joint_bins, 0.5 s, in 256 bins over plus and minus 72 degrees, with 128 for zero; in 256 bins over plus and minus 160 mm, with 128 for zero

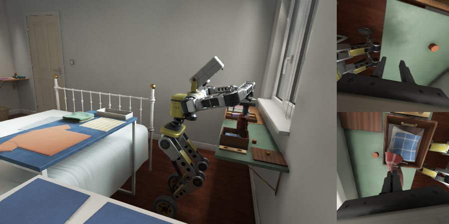R joints 109 20 -86 90 -72 100 -36, 424 -43 955, 0 1 -100, -95 -31 0, 3. L joints 123 88 -107 119 -71 97 -57, 328 345 885, 0 -20 -98, 100 -1 1, 37. Torso joints 255. Base. Camera 315 -1432 1287, -30 92 -26, 94 33 6

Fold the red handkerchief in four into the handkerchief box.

128 143 125 126 126 131 143 12 128 128 128 128 128 128 128 85 128 128 128 128
